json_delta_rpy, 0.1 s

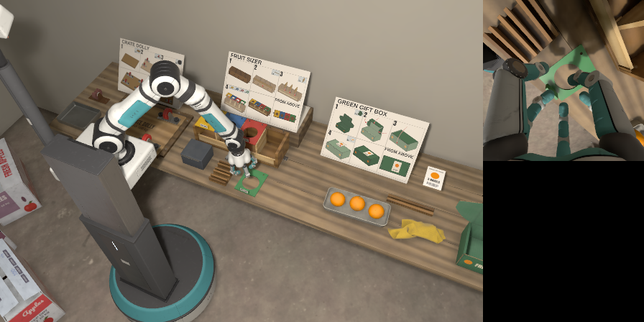R 358 -400 111, 15 -1 -99, -5 -100 0, 65, tips 0 -49 147, 23 -8 147, 22 30 146, -21 30 147, -23 -7 146. Base. Camera -664 -1002 1653, 54 32 -78, 43 -90 -7

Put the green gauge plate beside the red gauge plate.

{"arm": {"position": {"x": -15.5, "y": -7.3, "z": -10.5}, "rotation": {"roll": -0.1, "pitch": 0.4, "yaw": -0.4}}}
